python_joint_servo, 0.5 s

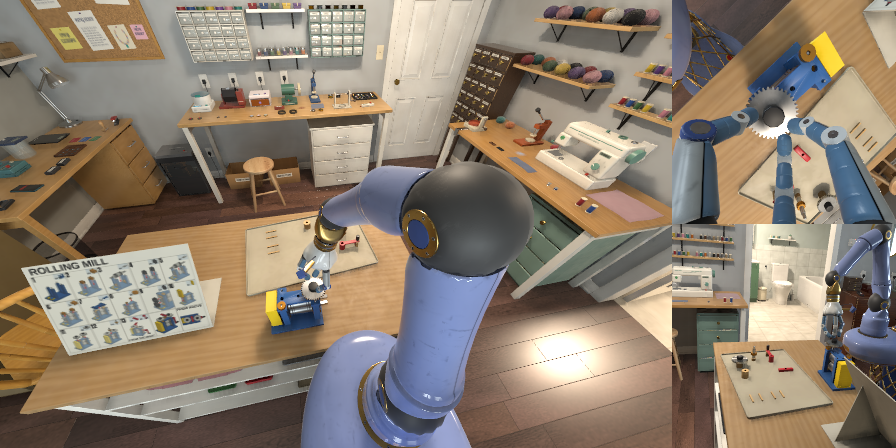R joints 2 7 16 129 20 43 -21, 376 144 200, -2 27 -96, 94 33 8, 29, tips 0 -41 146, 11 7 147, -11 7 147. Torso joints 578. Base. Camera 20 137 784, 69 -12 -72, -17 -98 0
arm.servo_j([0.034, 0.125, 0.279, 2.248, 0.353, 0.754, -0.362])
arm.gripper.move(0.029)
arm.move_thumb(0.000, -0.041, 0.146)
arm.move_index(0.011, 0.007, 0.147)
arm.move_middle(-0.011, 0.007, 0.147)
torso.move(0.578)
base.move(0.000, 0.000, 0.000)

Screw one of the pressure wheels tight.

arm.servo_j([0.039, 0.114, 0.345, 2.239, 0.234, 0.759, -0.924])
arm.move_thumb(0.000, -0.041, 0.147)
arm.move_middle(-0.011, 0.007, 0.146)
